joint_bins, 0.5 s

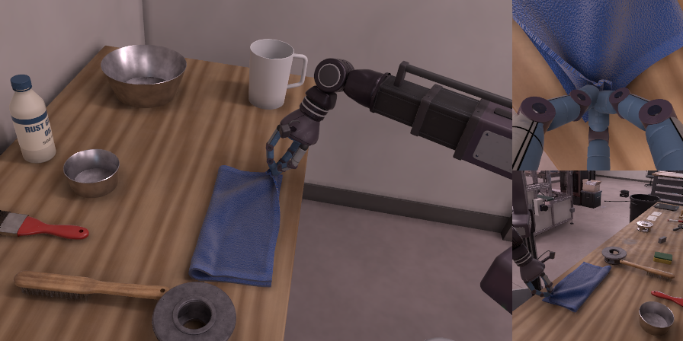R joints -20 68 68 23 -76 29, 614 306 42, 10 43 -90, 98 -21 1, 0, tips 0 -6 147, 1 3 144, -9 6 147. Torso joints 663. Camera -9 881 733, 59 -49 -64, -58 -81 8

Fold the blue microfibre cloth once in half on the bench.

128 128 128 128 128 128 68 128 91 140 162 148 145 92 148 146 128
